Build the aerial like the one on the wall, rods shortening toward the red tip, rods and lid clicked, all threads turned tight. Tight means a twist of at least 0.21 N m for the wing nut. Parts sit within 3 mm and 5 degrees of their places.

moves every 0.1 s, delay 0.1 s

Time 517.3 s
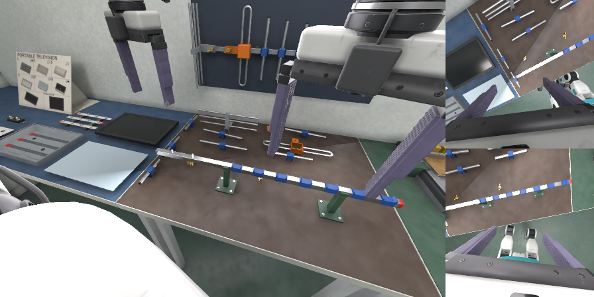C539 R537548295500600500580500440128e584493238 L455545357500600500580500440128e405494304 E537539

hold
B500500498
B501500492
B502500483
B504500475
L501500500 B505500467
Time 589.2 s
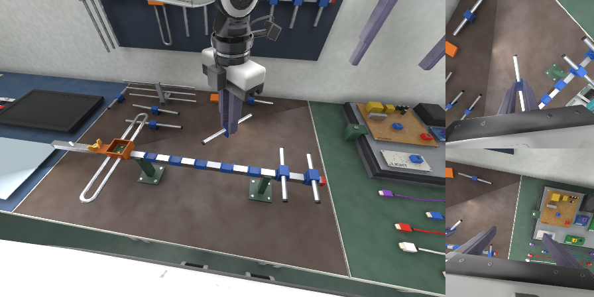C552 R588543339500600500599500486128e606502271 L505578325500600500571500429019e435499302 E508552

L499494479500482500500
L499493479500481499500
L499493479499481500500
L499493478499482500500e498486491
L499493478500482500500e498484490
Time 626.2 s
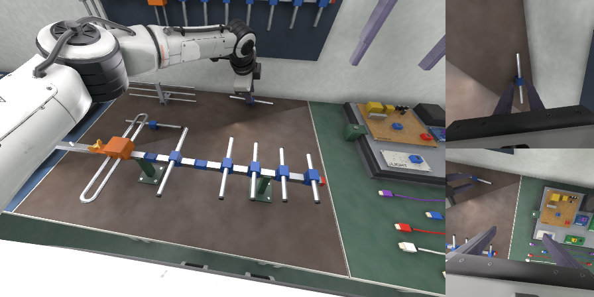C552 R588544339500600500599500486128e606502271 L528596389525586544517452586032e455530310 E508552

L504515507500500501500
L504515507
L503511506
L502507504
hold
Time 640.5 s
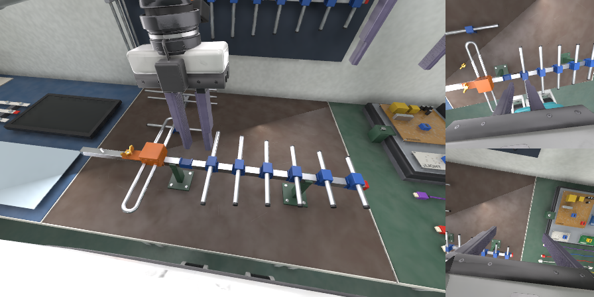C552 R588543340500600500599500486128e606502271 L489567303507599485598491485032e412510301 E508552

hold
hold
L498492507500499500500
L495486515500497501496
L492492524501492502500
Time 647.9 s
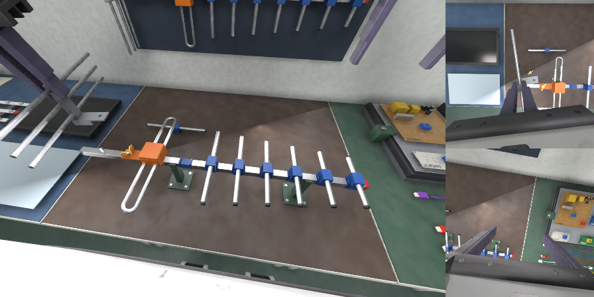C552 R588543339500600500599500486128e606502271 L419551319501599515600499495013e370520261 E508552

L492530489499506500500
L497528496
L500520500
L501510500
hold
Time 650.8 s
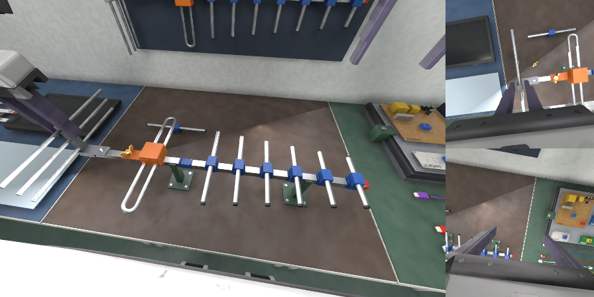C552 R588543339500600500599500486128e606502271 L416569315502599515599501486027e366529253 E508552

L501477500
L502475501
L505479503499501501500e504485509
L515487508498505502500
L525496513498510503492
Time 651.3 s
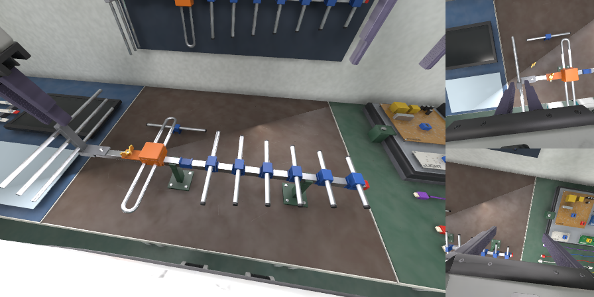C552 R588543340500600500599500486128e606502271 L418559316501599515599501484027e369522259 E508552

L529504516497514504500
L529509516496516504500
L526517514495517504500
L521525511495518504500
L514531508495518503500
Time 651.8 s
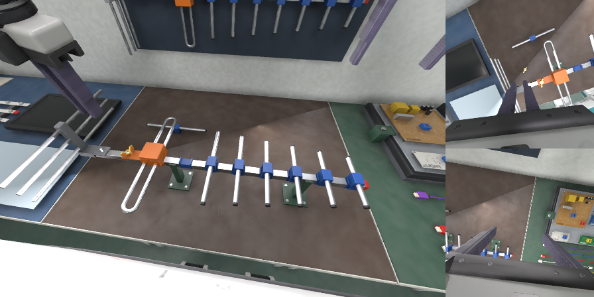C552 R588543339500600500599500486128e606502271 L433564324496600507590506457019e379515275 E508552

L509534505496517503500
L506535503496517502500
L503535502495518502500e506506510
L501535501494518502500e506504509
L501535501495517502500e506509510
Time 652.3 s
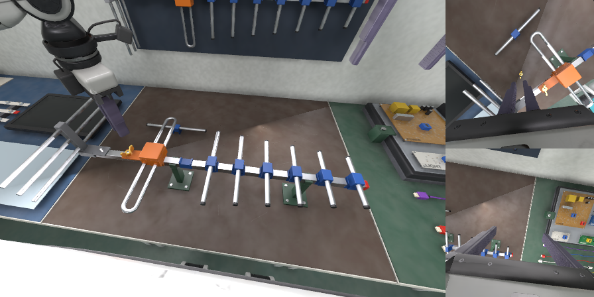C552 R588543339500600500599500486128e606502271 L437583326492600498569505428019e383519282 E508552

L501534500495515502500e506510510
L500532500496513501500
L499526500498508501500
L500518500499503500500
L501509500
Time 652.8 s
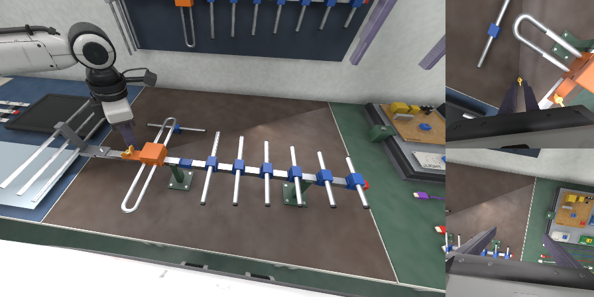C552 R588543339500600500599500486128e606502271 L437600326488599493551500414019e385524286 E508552

hold
hold
hold
hold
L499505500
L499509499500499500500
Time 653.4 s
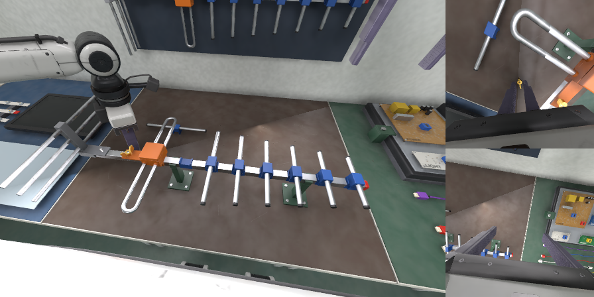C552 R588543339500600500599500486128e606502271 L437602326489599493551500414019e385524286 E508552

L499509499
L499507499
L499504500
hold
hold
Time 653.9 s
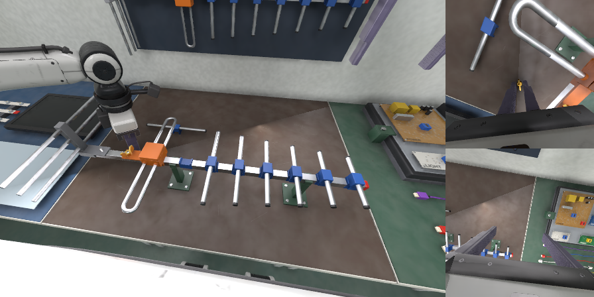C552 R588543339500600500599500486128e606502271 L436605325489599493552500415019e385525286 E508552

L501500500500500500481
hold
L500500500
hold
hold
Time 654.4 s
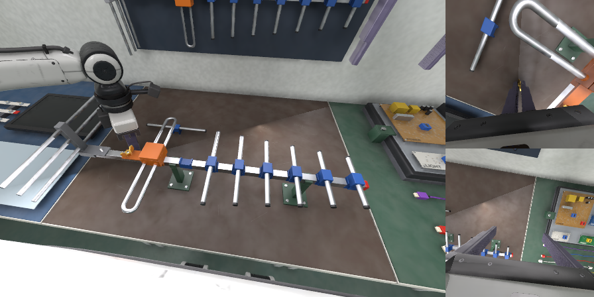C552 R588543339500600500599500486128e606502271 L436605326489599493552500415003e385525286 E508552

hold
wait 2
L501488501500499500500
L503475502500497500500
L504471502500491500500
L503471501500485500500e502487499
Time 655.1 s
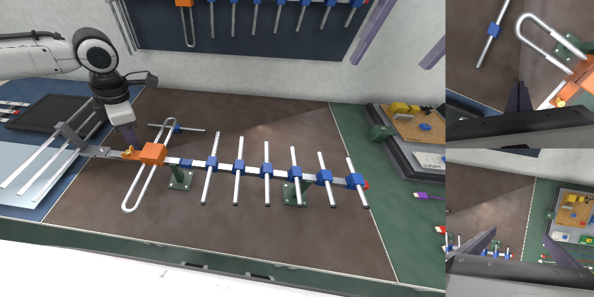C552 R588543339500600500599500486128e606502271 L437597326489599492558500418003e385523286 E508552

L501473499500482500500
L500474498500481500500
L498475497500481500500
L497475495500481500500
L494477492500481500500
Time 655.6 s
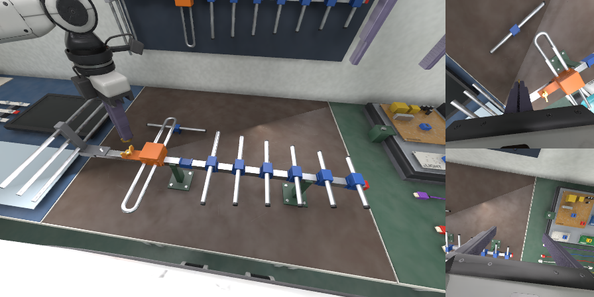C552 R588543339500600500599500486128e606502271 L437582325493599490583500444003e384518283 E508552

L492479489500482500500
L490482486499482500500
L487486484499482500500
L486489481499482500500
L486493481499484501500
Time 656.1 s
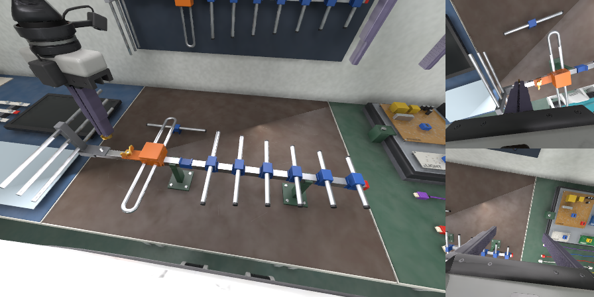C552 R588543339500600500599500486128e606502271 L431573317497599488597500476003e378518275 E508552

L490502486499490501500
L495510492499496500500
L498508496e498499496
Le499498498
L500500500500500500500
